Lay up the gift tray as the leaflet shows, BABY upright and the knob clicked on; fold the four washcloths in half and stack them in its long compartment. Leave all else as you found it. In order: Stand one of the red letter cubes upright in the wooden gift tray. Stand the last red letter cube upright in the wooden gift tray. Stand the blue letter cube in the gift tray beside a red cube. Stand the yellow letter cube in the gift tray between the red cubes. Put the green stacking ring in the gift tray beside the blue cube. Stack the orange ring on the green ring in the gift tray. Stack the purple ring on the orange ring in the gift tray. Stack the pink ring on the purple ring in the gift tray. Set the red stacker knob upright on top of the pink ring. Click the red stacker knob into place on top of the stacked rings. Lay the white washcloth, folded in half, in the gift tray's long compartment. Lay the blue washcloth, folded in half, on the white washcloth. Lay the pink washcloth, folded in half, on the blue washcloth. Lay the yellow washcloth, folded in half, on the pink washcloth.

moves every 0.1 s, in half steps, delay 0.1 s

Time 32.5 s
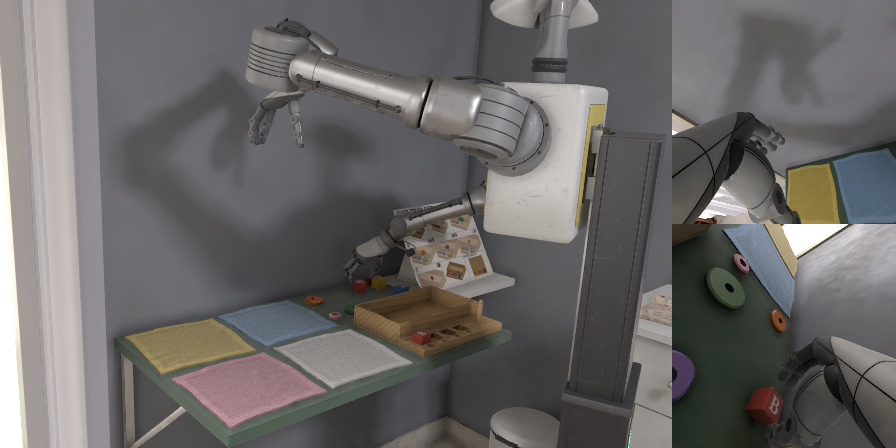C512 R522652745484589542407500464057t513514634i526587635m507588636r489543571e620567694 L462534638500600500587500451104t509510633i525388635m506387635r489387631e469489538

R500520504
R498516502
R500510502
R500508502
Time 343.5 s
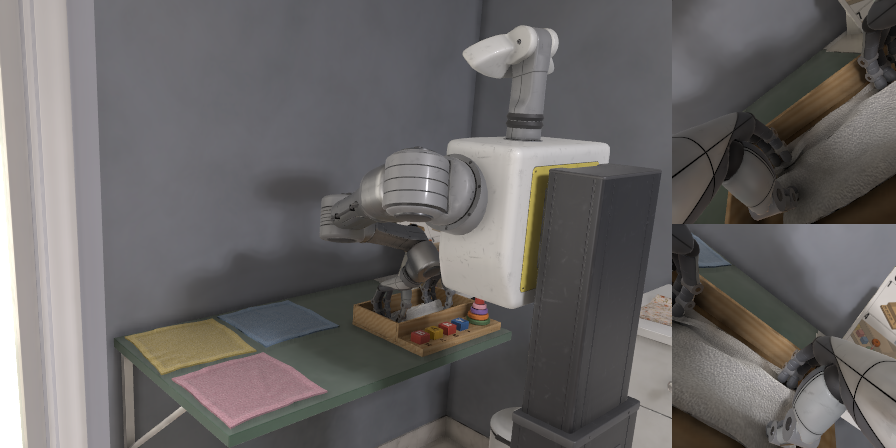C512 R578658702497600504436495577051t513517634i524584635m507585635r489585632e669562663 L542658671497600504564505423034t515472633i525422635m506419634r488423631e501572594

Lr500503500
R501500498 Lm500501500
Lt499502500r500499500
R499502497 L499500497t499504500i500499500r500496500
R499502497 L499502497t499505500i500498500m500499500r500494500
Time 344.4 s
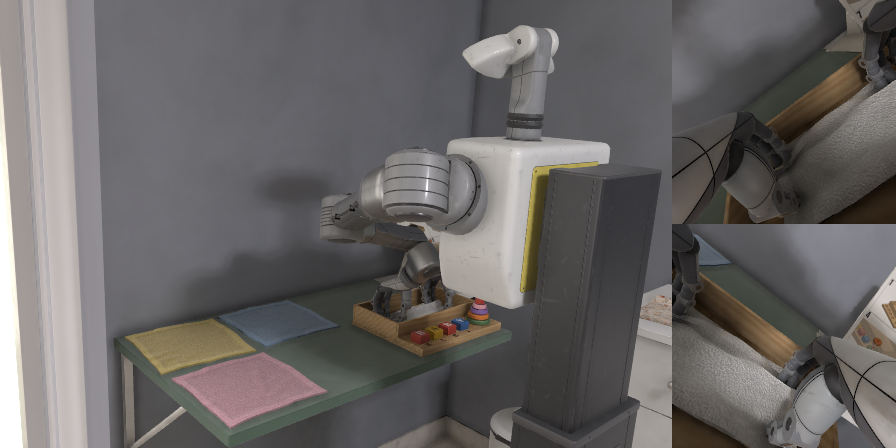C512 R578659702497600504436495577051t513517634i524584635m507585635r489585632e669563663 L542659671497600504564505423040t514477634i525421635m506420635r488420631e502573594

hold
Rt500499501 L499502497t499503501
Rt500498501i501502501m500502501r500502500 L499502497t499504501i500498500m500499500r500498500
L498502499t499505501i500497501
R498504499t499497500i501503500m500503500r500502500 Lt499506501i500496501m500497501r500498500
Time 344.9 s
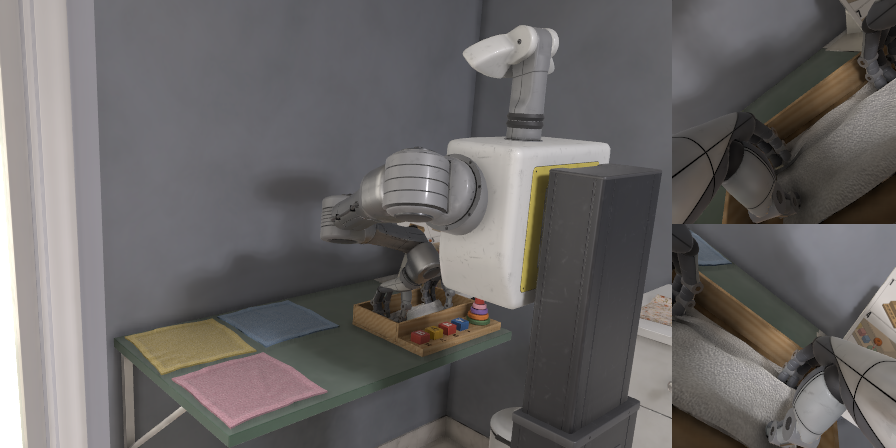C512 R578659702497600504436495577051t513517634i525585635m507585635r489585632e669563663 L542659671497600504564505423041t514477634i525421635m506420635r488420631e502573594

Rt499496500m500503500 L497502501t499507500i500496500m500496500r500498500
R498502499i500502500 L497502501m500497500r500499500
R498502499t499495500i500503500m500504500r500502500 L497502501t499509500i500496500m500495500r500498500
L497500501
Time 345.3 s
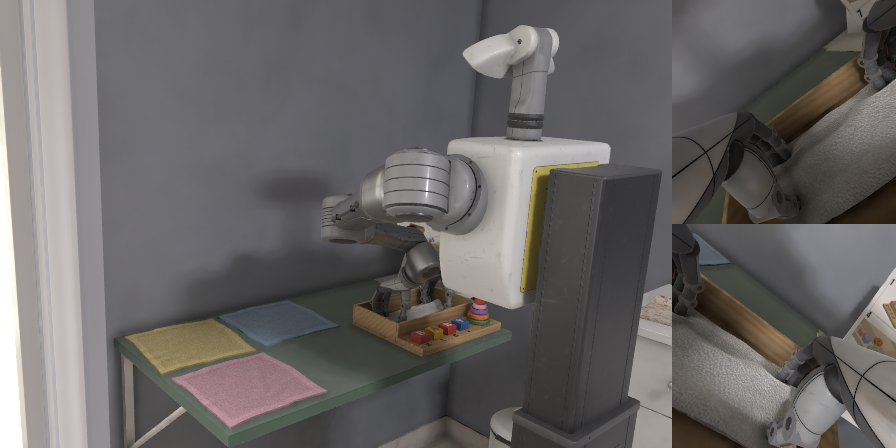C512 R577659702497600504436495577055t513516634i525587635m507587635r488587632e668563663 L542659671497600504564505423047t514480634i525417635m506417635r488417631e502573594

R498502499t499494500i499504500m500504500r500502500 Lt498509500i501496500m500495500r500497500
R500504500t499494500m500503500r500502500 L498502499t499509500i501496500r500497500
R500502500t499494499i499503500m500503500r500502500 L498502499t499509500i500496500m500498500r500496500
R500502500t499493500i500504500m500503501r500503500 L497502501t499508500i500498500r500497500
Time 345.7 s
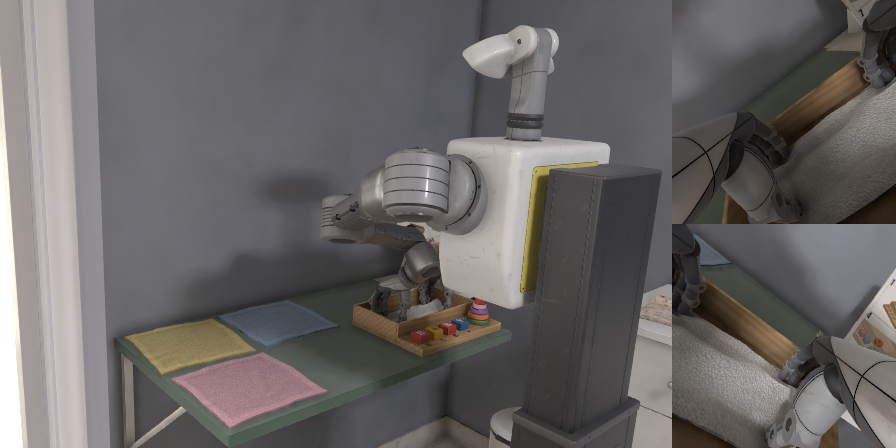C512 R577659703497600504436495577061t512513634i525590636m507591635r488589632e668563663 L541659672497600504564505423056t513485634i525413636m506413635r488415631e502573594

Rt499493500 Lt499508500m500499500r500497500
R498502499t499493500i500504500m500501500r500503500 L498502499t499508500i500499500m500498500r500497500
Ri501500500 L497502498
R499504497t499494500m500501500r500502500 L497502498t499507499i500498500m500497500r500497500
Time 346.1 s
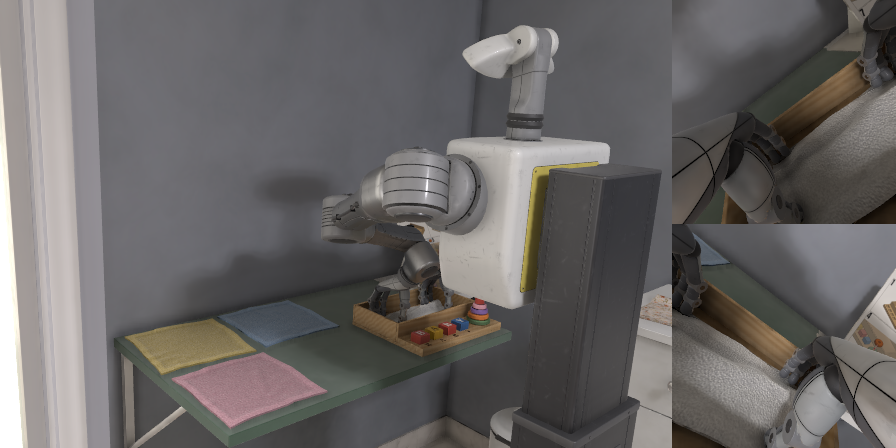C512 R577659703497600504437495577068t512509634i524594636m507593636r488592632e668564663 L541659672497600504564505423063t512490634i525411636m506411635r488411631e502573594

R500504500i500499500m500501500 L496502500
R500502500
Lt500501500i500501500m500501500r500501500
Lt500492501i499505500m500503500r500505500
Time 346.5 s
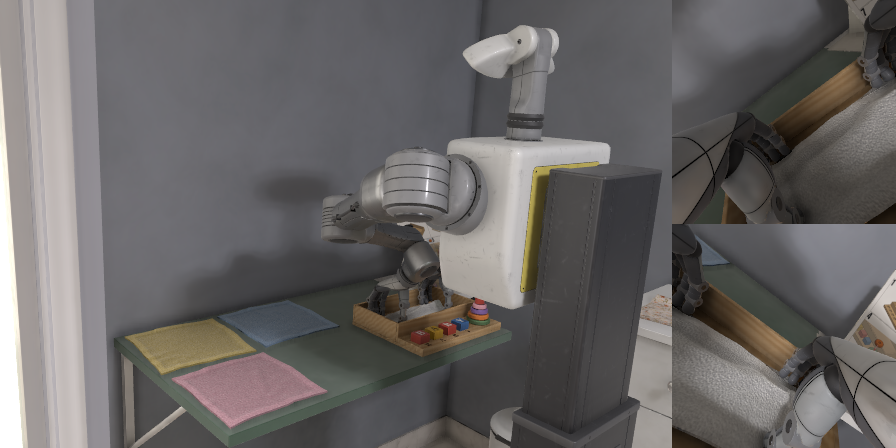C512 R576659703497600504437495577070t511506634i525594635m507592636r488594632e667564663 L540659673497600504564505423069t511494633i525409636m506408635r488408631e502573594

Rt500502500i500498500m500499500r500497500 Lt501484500i499508499m500505499r500506500
Rt500508500i500495500m500498500r500494500 Lt501480499i499510499m500506499r500506500
Rt501513499i500493500m500496499 Lt501485499m500505500r500505500
Rt501512500i500494500r500495500 Lt500493499i500505500m500505500r500507500
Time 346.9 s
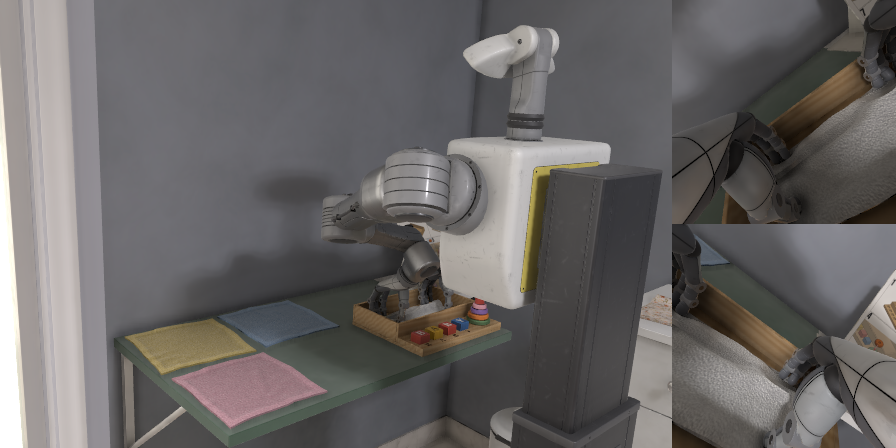C512 R576659703497600504437495577068t511507634i525592635m507592636r488591632e667564663 L540659673497600504564505423052t513483634i524417635m506413634r488414631e502573594

Rt500508500m500496500r500495500 Lt499499500m500505500r500508500
Rt500504500i500497500m500495500r500494500 Lt499501500m500504500r500507500
Rt500502500r500494500 Lt499501501r500505500
Rt500502500m500497500r500495500 Lm500502501
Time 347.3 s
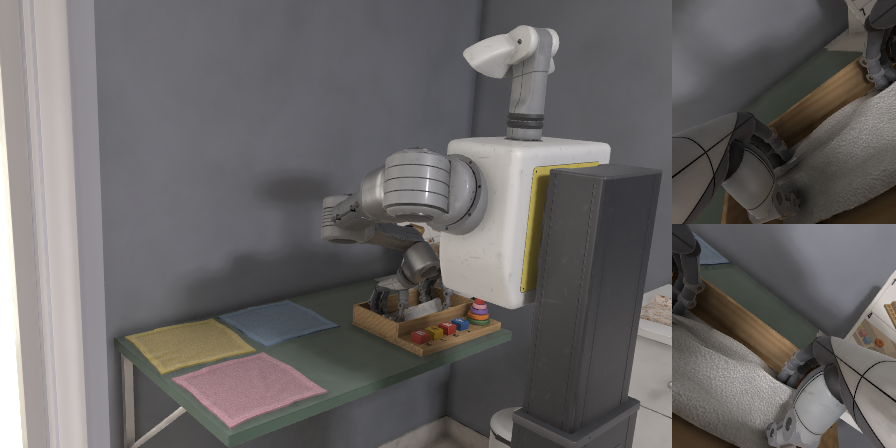C512 R577659704497600504436495577054t513515634i525585636m507585635r488583632e667564663 L540659673497600504564505423041t514478633i524421635m506420634r488423631e502573594

Ri500499500m500498500 Lr500502500
Ri500499500r500498500 Li500501500m500502500r500502500
Rr500498500 Lr500502500
Rm500499500
R499496497i500499500 L499494497r500501500
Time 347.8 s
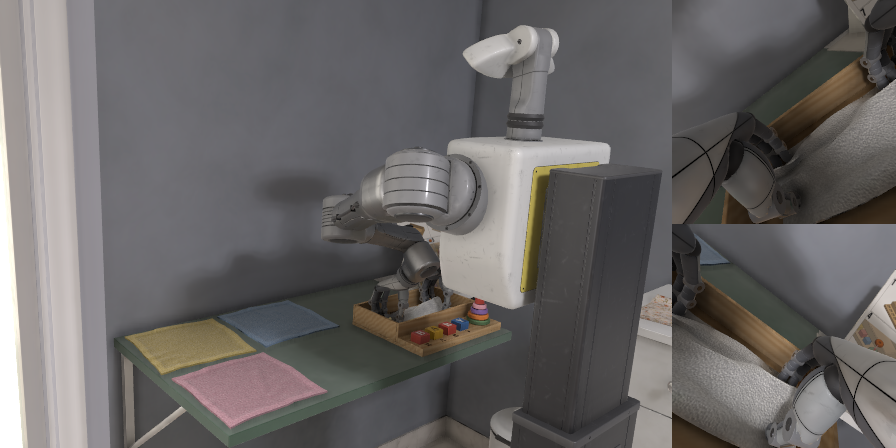C512 R577659704497600504436495577052t513515634i525584636m507583635r488579632e667564664 L540659673497600504564505423039t514477634i524422635m506422635r488427631e502573594

R499486497 L499486497
R499474497m500499500r500499500 L499474497502500501500
R500464496i500499500 L500464496i501501500m500501500r500501500
R501454494m500499500 L503452495
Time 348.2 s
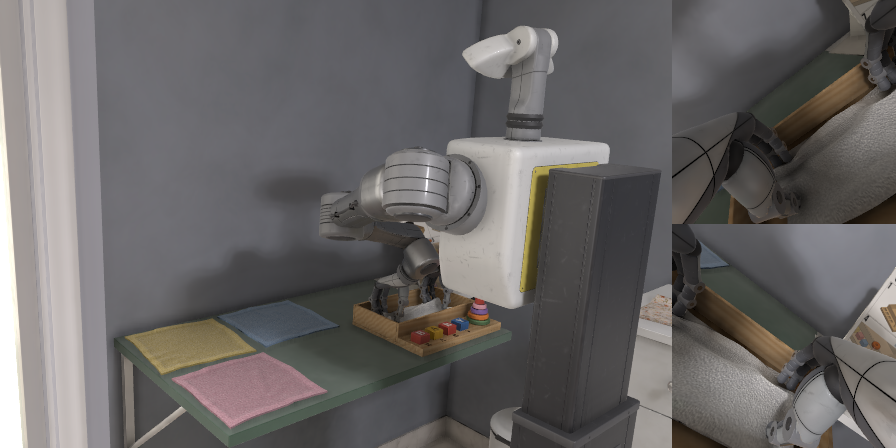C512 R577656704497600504436495577049t513517634i525583636m507582635r488578632e668562664 L540656673497600504564506423040t514478634i524422635m506422635r488427631e501571594

R501446491t500498500i500504500m500505500r500510500 L503446495t500503500i500495500m500495500r500489500
R501446494t499495500i500507500m500509501r500511500 L503446495t499506500i500491501m500491501r500485500
R501450494t499491500i500510500m500511501r500515500 L501452494t499509500i500489501m500489501r500485500
R500458496t499493500m500508500 L502458497t498509500i500490500m500490500r500489500
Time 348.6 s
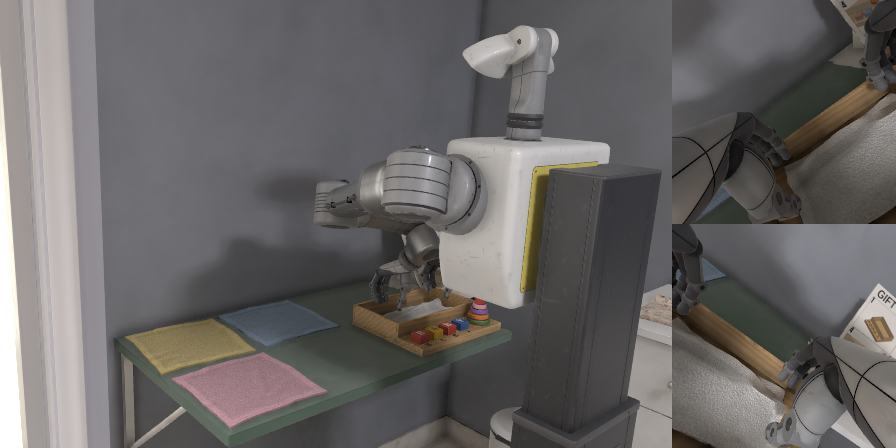C512 R577646703497600504436495577058t513514634i525588636m507588636r488587632e670555664 L541646672496600505564506423049t513482634i525416635m506416635r488416631e498565595

R500464496500498500500 L500464496
R499472495 L500472496
R500480496 L500480496i500499500
R500488496 L500488496
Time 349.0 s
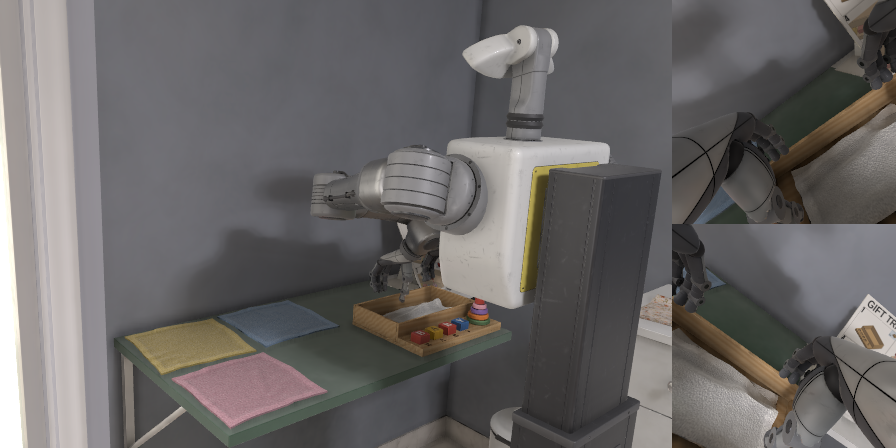C512 R577639702496600504436495576069t512509634i525593636m507594635r488594632e672550663 L541639672496600505564506423065t512489634i525408635m506408635r488408631e496560596

hold
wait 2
R504500498t501504500i500497500m500497500r500497500
R508500495i500499500m500499500r500495500
R507506493t501511500i500495500m500497500r500495500
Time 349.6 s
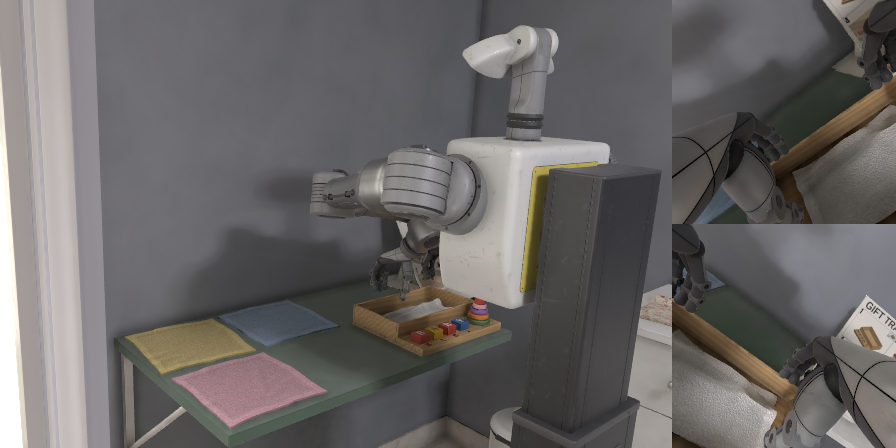C512 R577639702497600504436495576068t512509634i525593636m507593635r488593632e672549663 L541639672496600504564506423065t512490634i525408635m506408635r488408631e496559596

R504512493t500502500i500498500m500498500r500499500
R501518494t501503500i500495500m500494500r500497500
R501520494t500503500i500494500m500494500r500494500e493512503
R504520493i500491500m500492500r500491500
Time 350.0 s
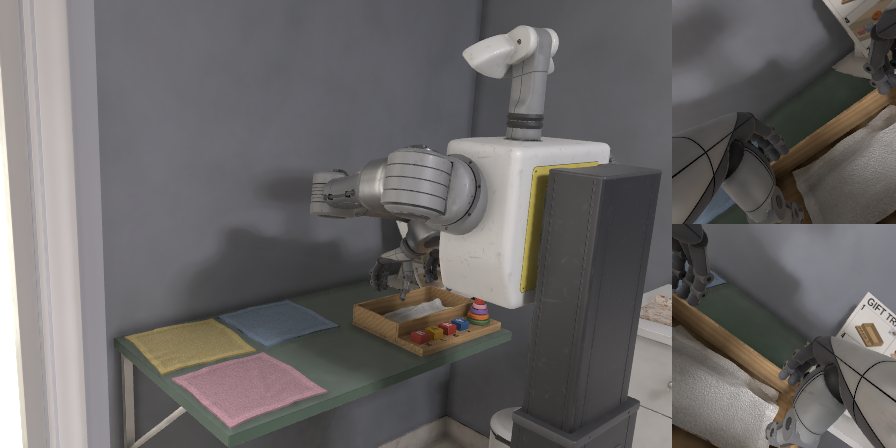C512 R578641702496600504436495576058t513515634i525589636m507590635r488589632e673550663 L541639672496600504564506423065t512490634i525408635m506408635r488408631e496559596

R504520493t501505500i500495500m500491500r500495500
R503522495i500495500m500495500r500494500
R500522496499500497500t501503500i500495500m500495500
R499520497t501503500m500497500
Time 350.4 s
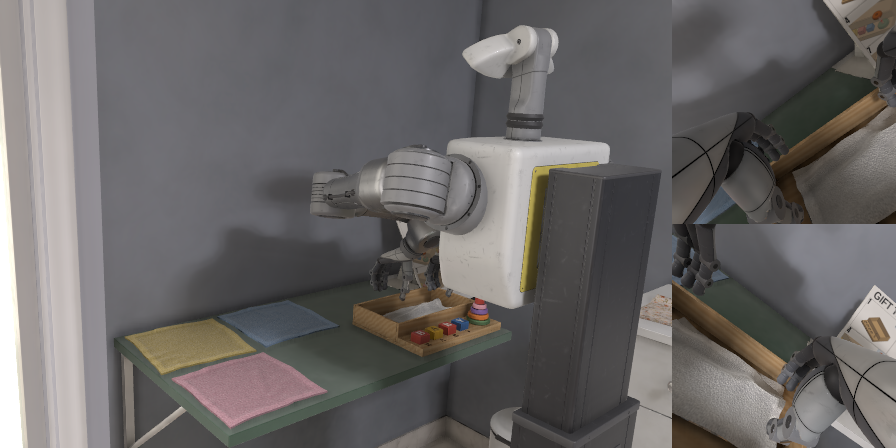C512 R579646701497600504436495576044t514520634i525581636m507580635r489581632e672553663 L541639672496600504564506423065t512490634i525408635m506408635r488408631e496559596

R499516497t500501500i500499500m500499500
R499516497t500506499i500496499m500498499
R499516497t500501500i501500500m500499500
R501518498t500502500i500498500
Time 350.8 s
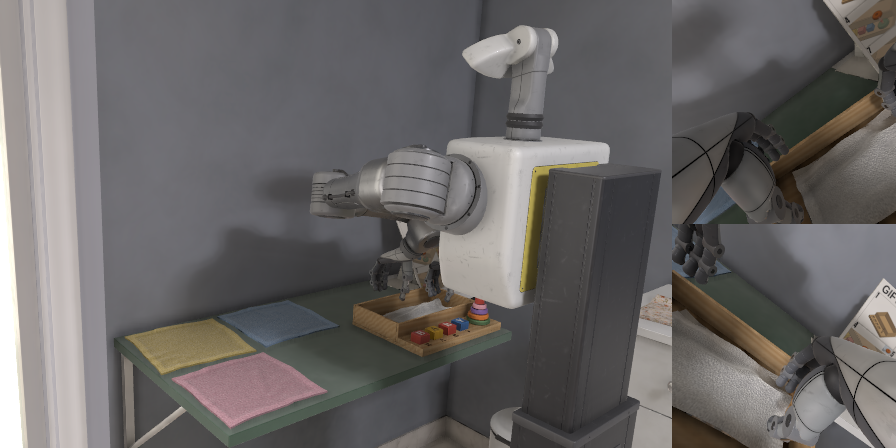C512 R579650701498600504436496576039t514523634i525577636m507578635r489578632e671556663 L541639672496600504564506423065t512490634i525408635m506408635r488408631e496559596

R501518498t500507499i500497499m500498500
R499516497t500501500i500501500m500501500
R500516496t500499500m500501500
R500516496
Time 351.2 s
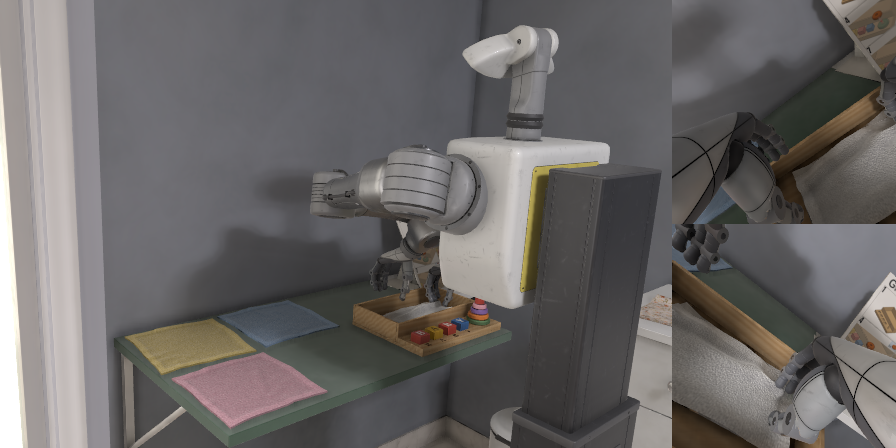C512 R579655701498600504436496576030t515529633i525574635m507576635r489578632e671559663 L541639672496600504564506423065t512490634i525408635m506408635r488408631e496559596

R500516496
R499512497
R499510497
R499508497
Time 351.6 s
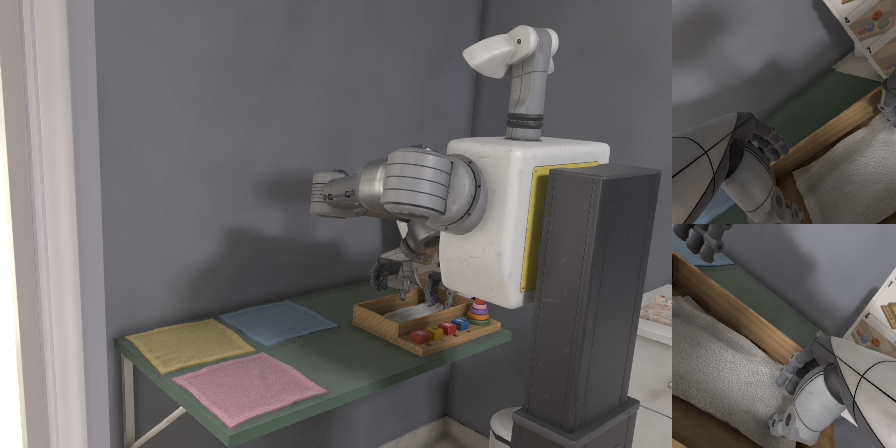C512 R579658701498600504436496576035t514525634i525577635m507577635r489578632e670562662 L541639672496600504564506423065t512490634i525408635m506408635r488408631e496559596

hold
R501502498
hold
Rm500500501
Rt500500501
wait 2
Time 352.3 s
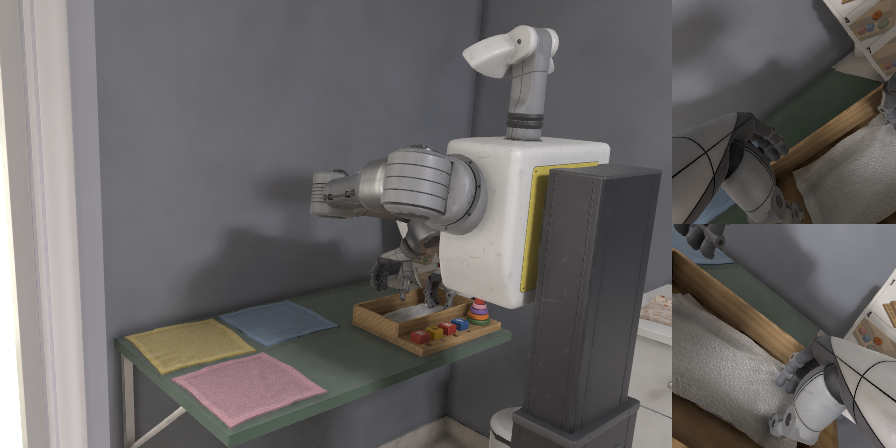C512 R579659701498600504436496576035t514525634i525577635m507576636r489578632e670563662 L541639672496600504564506423065t512490634i525408635m506408635r488408631e496559596

R498502499t500498500i499501500m500502500r500501500
R498500499502500504500
R498500499504500505500t499495500i500505500m500506500r500503500
R500498500507502507500t500498500i500503500m500503500r500501500
R499498502509502508500t499494500i500506500m500506500r500503500
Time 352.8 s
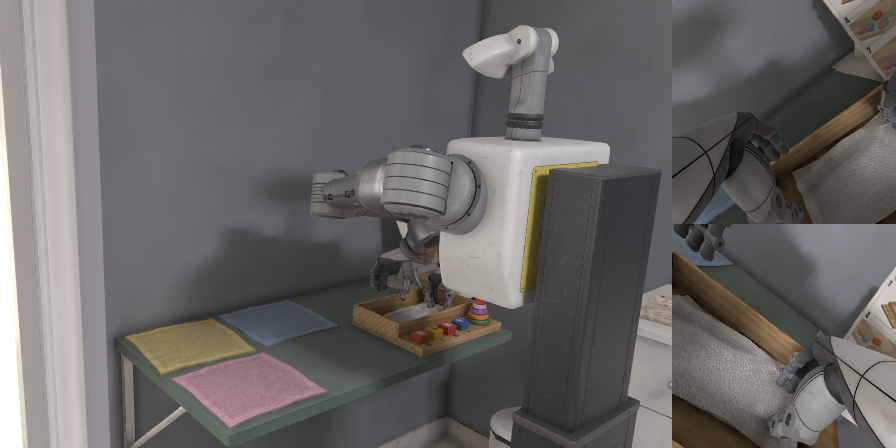C512 R579659701496600505436494576038t514523634i524578635m507578635r488579632e671564661 L541639672496600504564506423065t512490634i525408635m506408635r488408631e496559596

R500498500511500509500t499497500i500502500m500503500r500501500
R498496499513500510500t499494500i500504500m500504500r500504500e512524484
R499494497514500511500t499496500i501502500m500501500r500502500
R501494498513500510500t499493499i500504500m500503500r500505500
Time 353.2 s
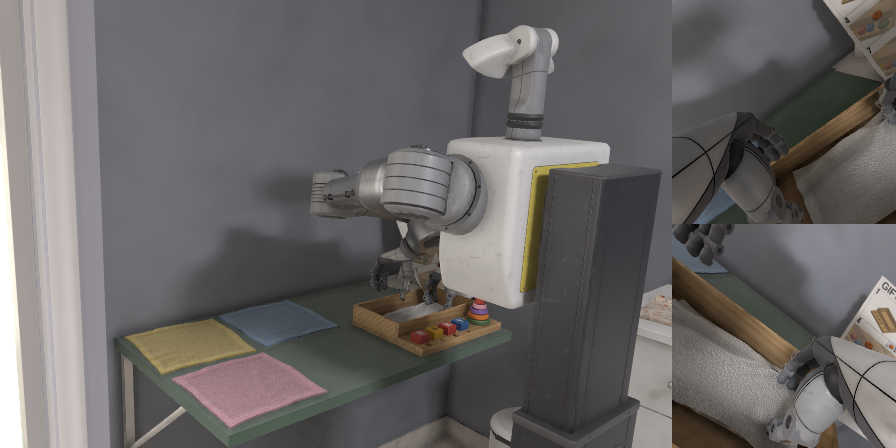C512 R578658702490599512437485576047t513519634i524582635m507583635r488582632e673568659 L541639672496600504564506423065t512490634i525408635m506408635r488408631e496559596

R501492498t499496499i500501500m500501500r500502500
R498480499502500501500t499494500i500503500m500503500r500504500
R497466501496500495500
R496452502491500492500t500498500i500503500m500503500r500503500
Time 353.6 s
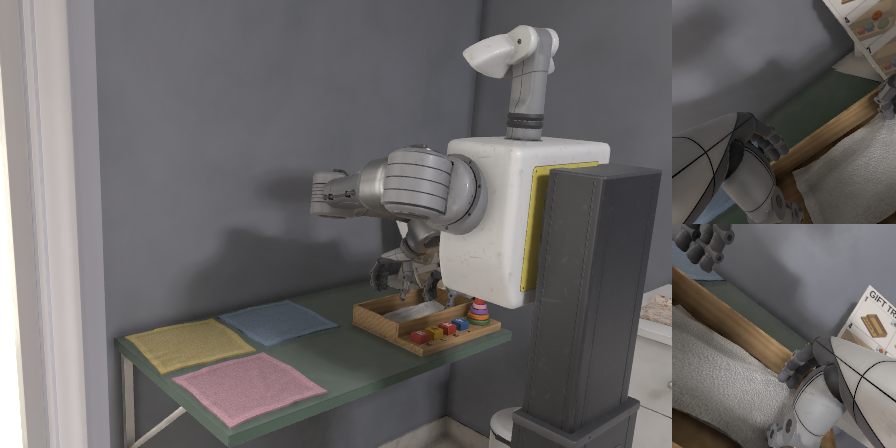C512 R578656702486598517438478575055t513513633i525585635m507585635r488586632e675569657 L541639672496600504564506423065t512490634i525408635m506408635r488408631e496559596

R496446502487500490500t500501500i500502500r500502500
R496444500487500490500i500502500m500502500
R497444501487500490500e484436523
R500452500491500492500t500501500e487442518
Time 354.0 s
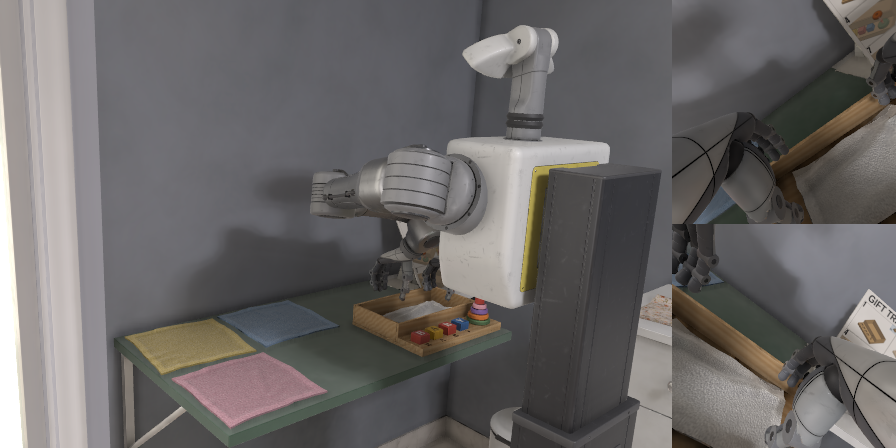C512 R577647702492599509437488576060t512512634i525588635m507588635r488589632e673557661 L541639672496600504564506423065t512490634i525408635m506408635r488408631e496559596

R500464500494500494500e491460511
R499480497
hold
hold
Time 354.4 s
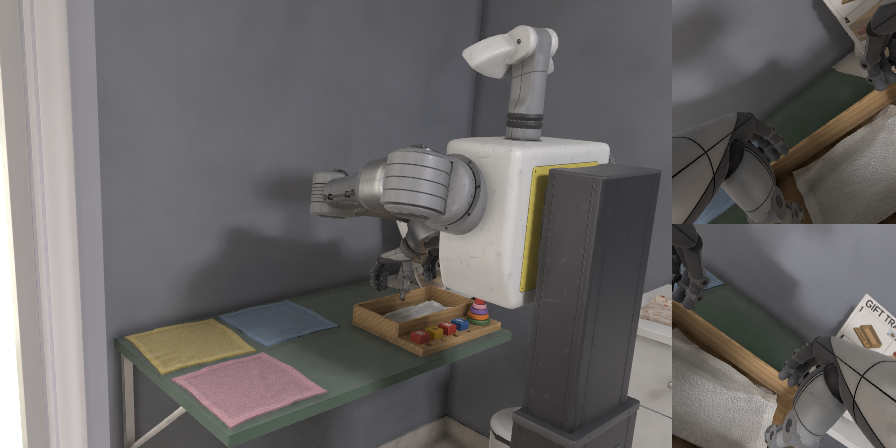C512 R577640703496600504436494577060t512513634i525589635m507589635r488589632e672549663 L541639672496600504564506423065t512490634i525408635m506408635r488408631e496559596

hold
R486492496t499497500i500504500m500503500r500504500 L488494497t499503500i500497500m500497500r500496500e493506496
R473486495t499494500i500507500m500507500r500508500 L474488496t499505500i500495500m500495500r500495500
R456482495499498497500t499493500i500507500m500507500 L456484495i500496500
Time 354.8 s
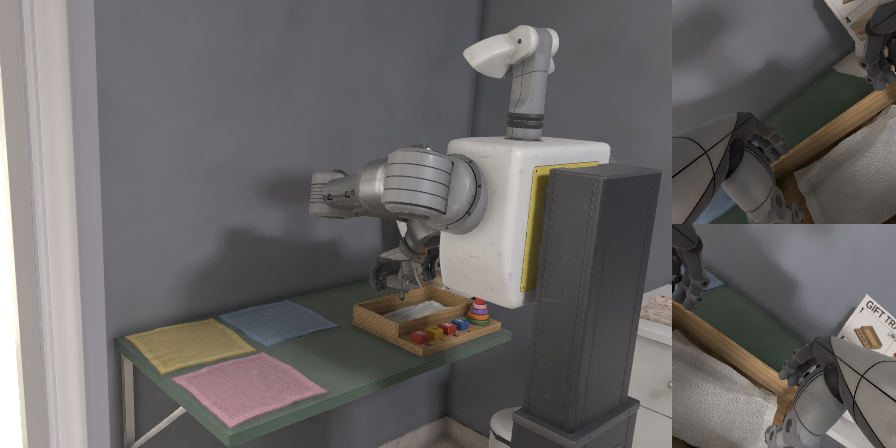C512 R576639702496600504436494577063t512511634i525591635m507590635r488591632e671549664 L539638672496600504564506423068t512491634i525407635m506407635r488406631e495560595

R443482493 L440484494
R424482491 L424486491499500497500
R411484488498500499500 L411488488
R403488485 L403490485498498499500
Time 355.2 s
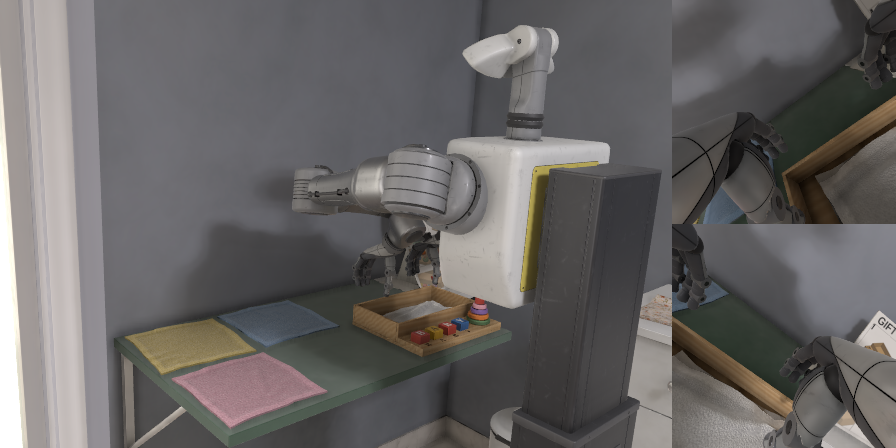C512 R565636702497600503436496576074t511506634i525596635m507596635r488596632e664551668 L529636671497600504564505423074t511494634i525404635m506403635r488403631e486557592

R403490486 L403492483498498499500e439496462
R404494484e414528525 L403494483
R404494484500500500500e411522523 L404496484498500499500
R403496483 L404498484498500499500
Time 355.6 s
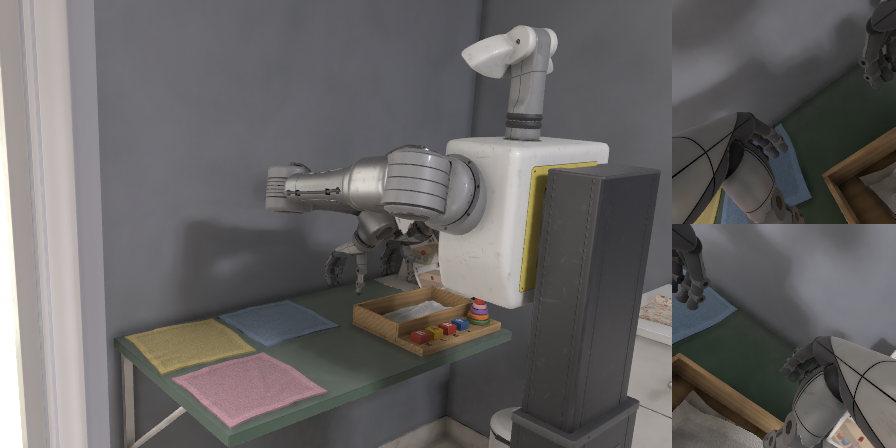C512 R546635699498600502435497576074t511506634i525596635m507596635r488597632e648557673 L509635668498600503564504424075t511494634i525404635m506403635r488403631e473555584

R405498482 L403500483498500499500
R405500482501500498500 L404500481
R405500482 L404500481
R404502481500500500500e401518501 L405502482
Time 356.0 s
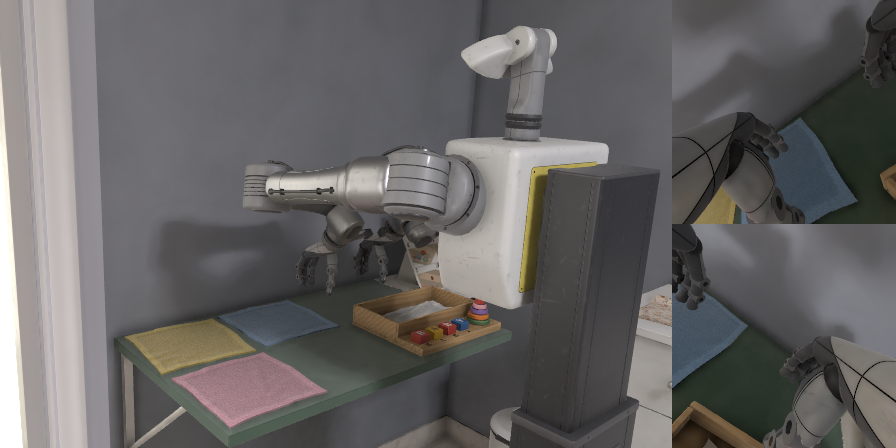C512 R523635696499600502435498576074t511506634i525596635m507596635r488597632e630562676 L487635665498600502564503423075t511494634i525404635m506403635r488403631e462553575

R405504482500500500500 L405504482498500499500
R405504482 L405506482
R405506482500500500500 L404508484
R405512482 L405512482501500498500
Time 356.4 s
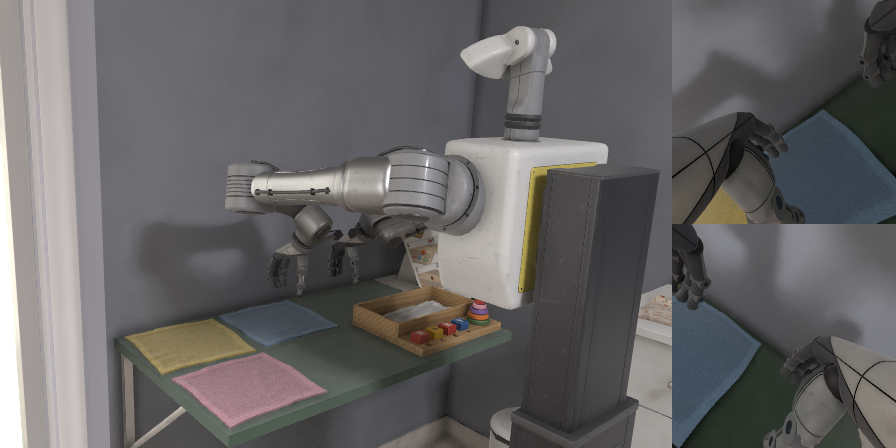C512 R504636693500600501435499576074t511506634i525596635m507596635r488597632e611565676 L467636662499600501564501423075t511494634i525404635m506403635r488403631e454553567

R407516483e402518473 L408518481
R414530483 L414530483
R425544485 L424546486500498500500
R450564490500500500500 L448562489
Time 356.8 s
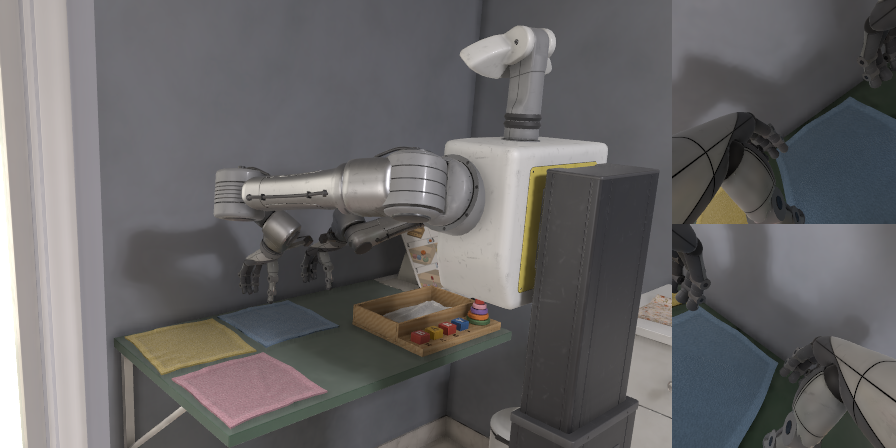C512 R485641690500600500435500576074t511506634i525596635m507596635r488597632e592569671 L449642659500600501564501423075t511494634i525404635m506403635r488403631e450555560

R473572495 L471570494
R489568498 L488568497
R497558498 L497558498
R501544498e485526479 L502542497
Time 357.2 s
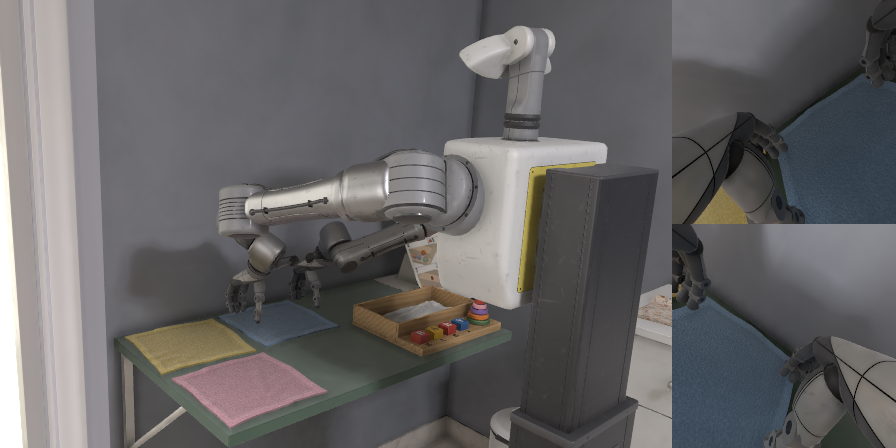C512 R479655689501600500435501576074t511506634i525596635m507596635r488597632e582578663 L442655658500600500565500424075t511494634i525404635m506403635r488403631e452563560

R503532499e489516484 L502530497
R503516499 L503514499
L504504498
hold
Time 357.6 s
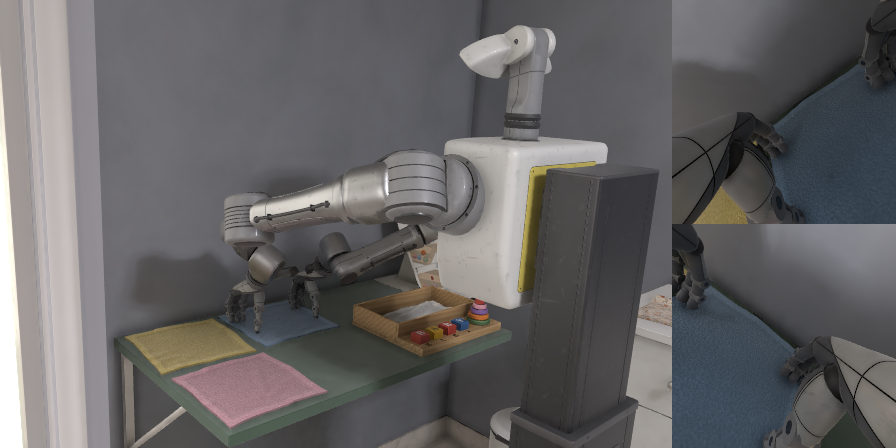C512 R478661689500600500435500576074t511506634i525596635m507596635r488597632e580581660 L442661658500600501565501424075t511494634i525404635m506403635r488403631e455568561

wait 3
R503498499
R504498500 L503496499
hold
hold
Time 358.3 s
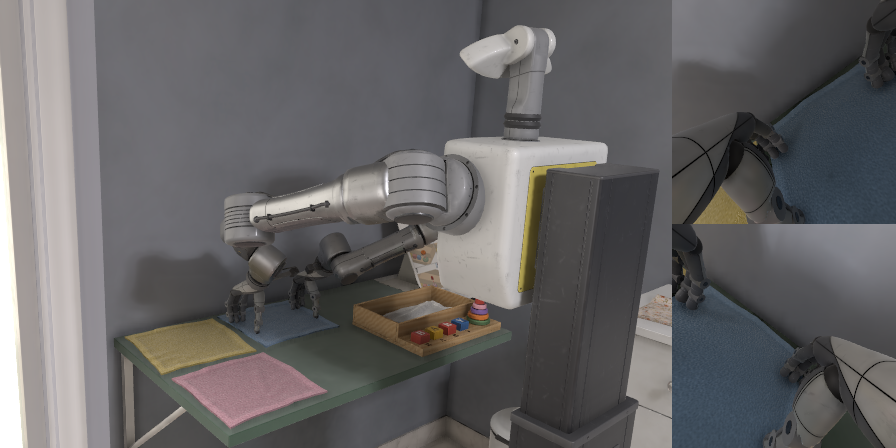C512 R479661689500600500435500576074t511506634i525596635m507596635r488597632e580581660 L442661658500600501565501424075t511494634i525404635m506403635r488403631e455568561

hold
L504500498
R501502498 L504502498
R501504498 L502504497
R502506497 L501506498
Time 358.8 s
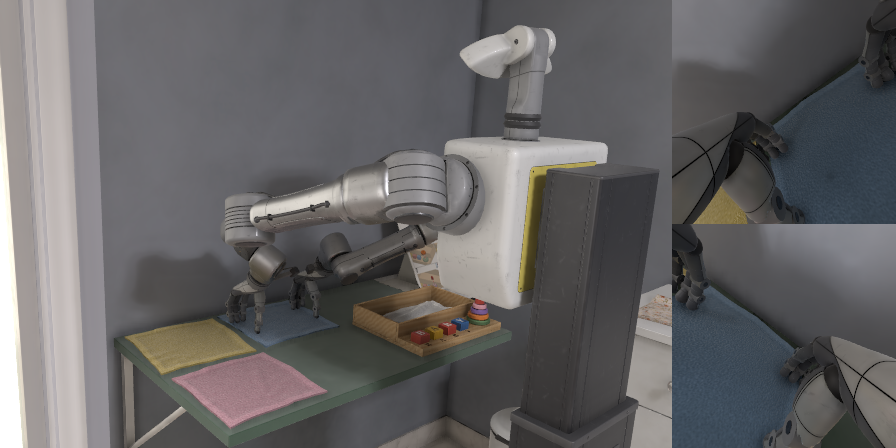C512 R479661689500600500435500576074t511506634i525596635m507596635r488597632e580582660 L442661658500600501565501424075t511494634i525404635m506403635r488403631e455568562

Rm500501500 L501506498
R503504499 L502508497
hold
R501504498 L502506497i500499500
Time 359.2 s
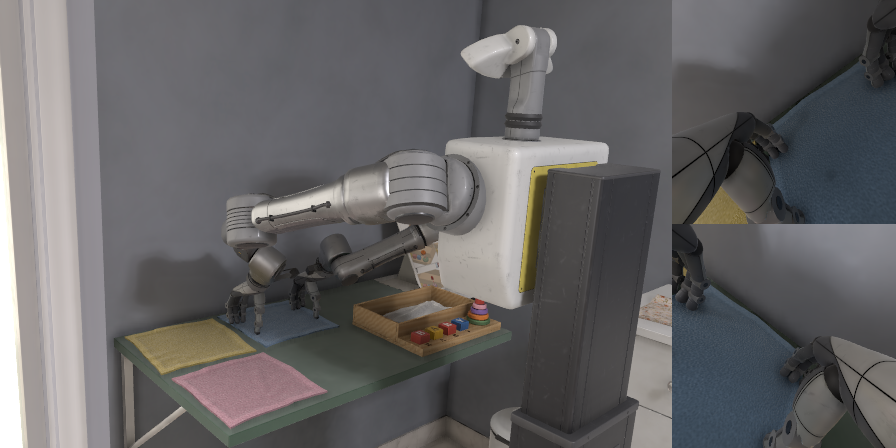C512 R479662689500600501435499576075t511506634i525596635m507596635r488597632e580582660 L442662658500600501565501424075t511495634i525404635m506403635r488403631e455569562

R501506498t500503500i500498500m500499500r500497500 Lt500499500i500501500r500503500
Rt500509500i500495500m500498500r500494500 L501504498t500492500i500505500m500503500r500506500
Rt501515500i500492500m500496500 Lt501484499i499509500m500505500
Rt501516499i499491500m500495500r500496500 Lt501479499i499512500m500506500
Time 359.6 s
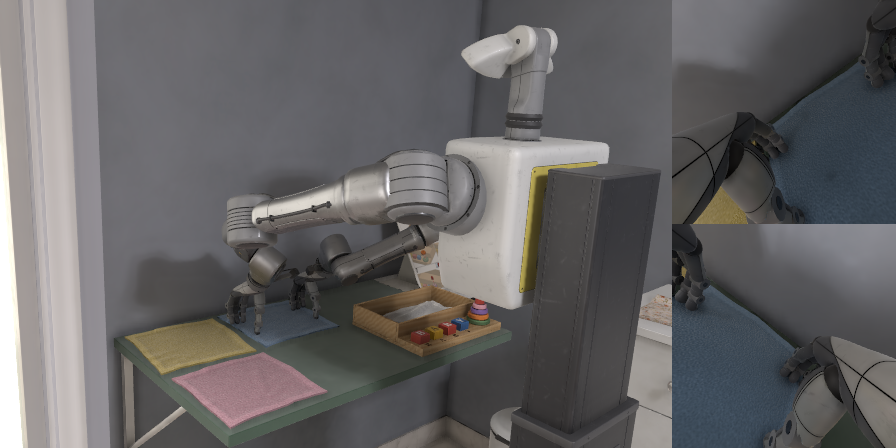C512 R479662689500600501435499576071t512508634i525595635m507596635r488592632e580582660 L442662658500600501565501424073t511493634i525405635m507404635r488407631e455569562

Rt501519499i499489500m500492500r500496500 L504504498t501478498i499513500m500508500r500504500
Rt500513499m500493500r500495500 Lt500486499m500508500r500506500
Rt500507499m500493500r500494500 Lt499493499i500506499
Rt499502500i500494500m500494500r500493500 L502502497t498504500i500500499m500502500r500501500
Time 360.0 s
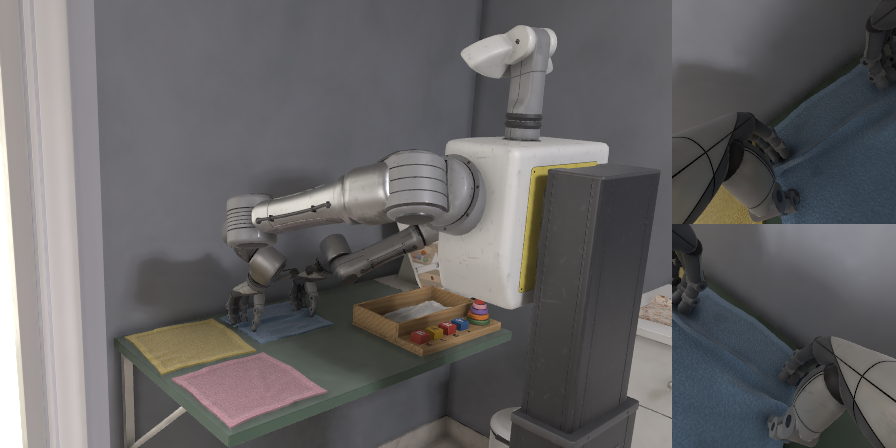C512 R479662689500600501435499576048t514524633i524587635m507589635r488587632e580582660 L442662658499600501565501424044t515474633i524416635m507411635r488413631e455569562

Rt499499500r500494500 Lt498512501i501495500m500499500r500496500
Rt499498501i500496500 Lt498514501i501493501
Rm500497500r500497500 Lt498514501i501493501m500498501
Lt498512500i500495500m500498501
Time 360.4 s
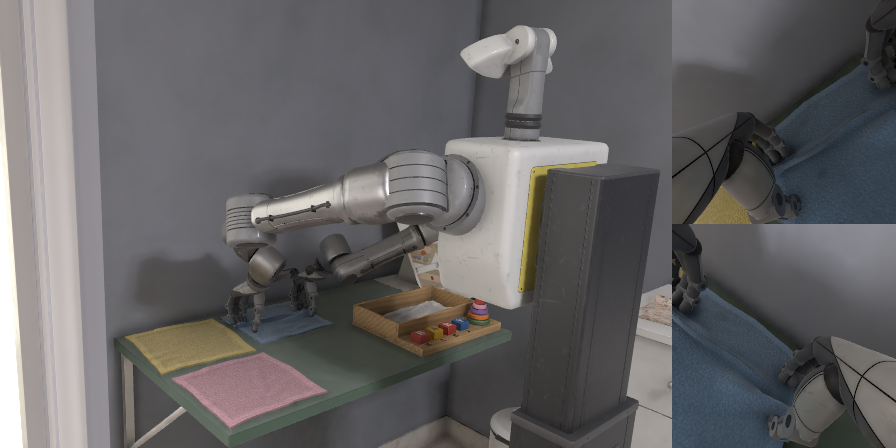C512 R478662689500600501435499576045t514523634i524585635m507586635r488580632e580582660 L442662658500600501565501424054t513482634i525413635m507411635r488410631e455569562

Ri500497500r500498500 Lt498510500i500496500m500498501
Rt499497500m500498500r500498500 Li500496500
Rr500499500 L504504498t500497500i500501500m499500500r500503500
R505506496t499494500i500499500m500500501r500504500 Lt501487500i500506500m500503500r500506500
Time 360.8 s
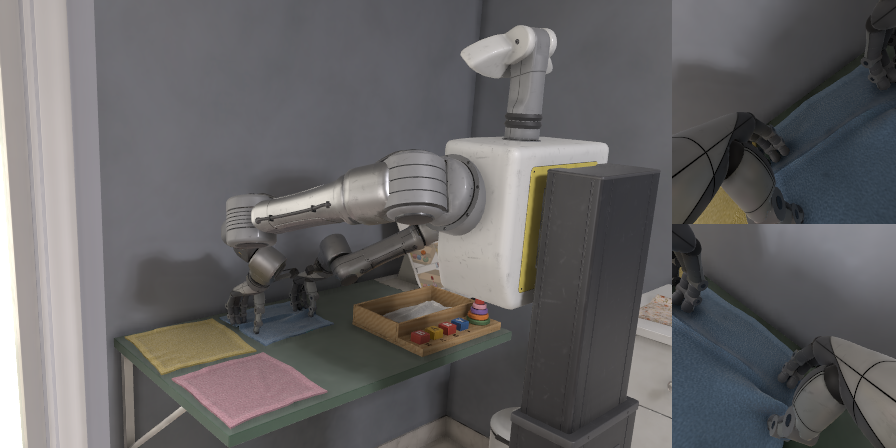C512 R478662689500600501435499576045t514524634i524585636m507584635r489578632e580582660 L442662658500600501565501424064t512491634i525410635m507411635r488410631e455569562

Rt499492501i500502500m500503501r500509500 Lt502479498i499510499m500505499
Rt499491501i500503500r500510500 Lt502475497i499512499m500506499
Rt499492500m500503500 Lt501482497i499509499m500507499r500503500
Rt499492500m500503500 Lt500493499i500506500m500506500r500506500
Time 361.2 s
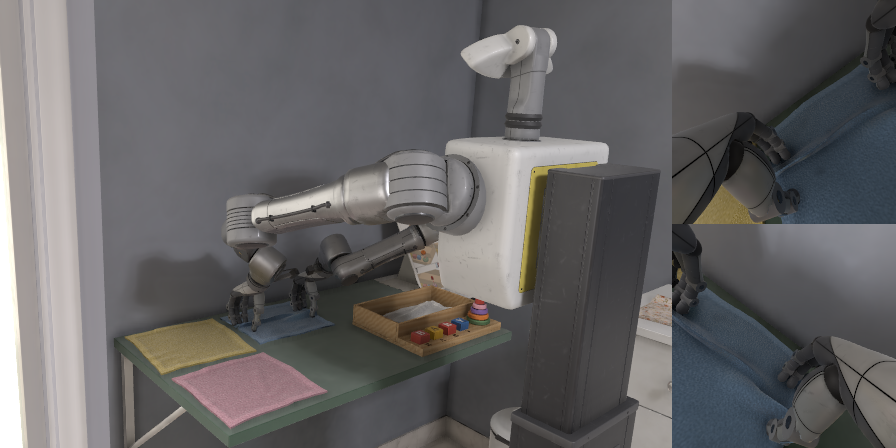C512 R479662689500600501435499576050t513519634i525586636m507585635r488586632e580582660 L442662658500600501565501424042t515475633i524418635m507414634r488416631e455569562

Rt499492500i501502500m499504500 Lt499501501m500505501r500507500
Ri501503500 Lt498504501i500503500r500506500
Rt499495500 L504504498t499504501m500503500r500505500
Rm500503501 L504506498t499504501i500502500m500503500r500504500
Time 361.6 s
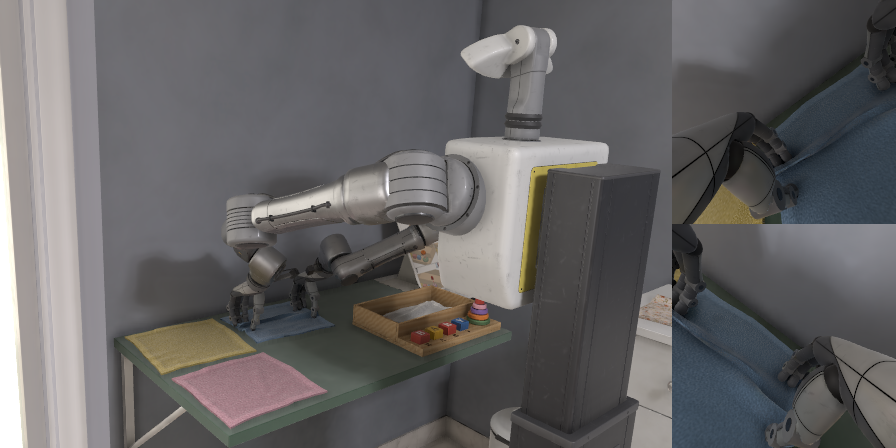C512 R479662689500600501435499576057t513514634i525587635m506587635r488588632e580582660 L442662658499600501565501424033t515469632i524421635m507419635r488423631e455569562

Lt499504501i500501500
L505506496
hold
Lt499504501
Rt500502500i500499500m500499501r500498500 L505508496t499505501i501500500r500499500
Rt500508500i500496500m500498500r500494500 Lt499508501i500497500m500499500r500495500
Rt501517498i499491499m500496499 Lt498511501i500494500m500496500r500490500
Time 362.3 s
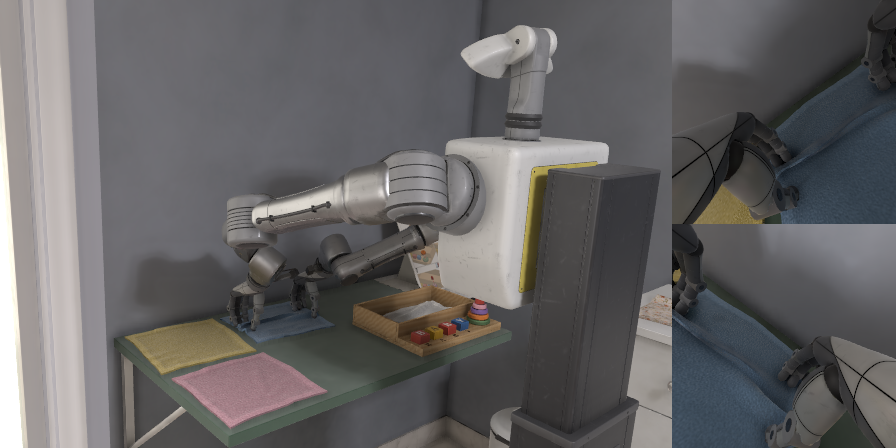C512 R479662689500600501435499576058t512513634i525587635m506587635r488588632e580582660 L442662659499600501565502424034t515471633i524422635m507420635r488426631e456569562

Rt502524497i499487499m500494499 Lt498512501i500493500m500495500r500489500
Rt501519497m500493500r500496500 L503506495t498513501i500492501m500494501
Rt500508499m500494500r500494500 Lt498513501m500494501
Rt499500500m500495500r500492500 Lt498513501i501494501m500495501
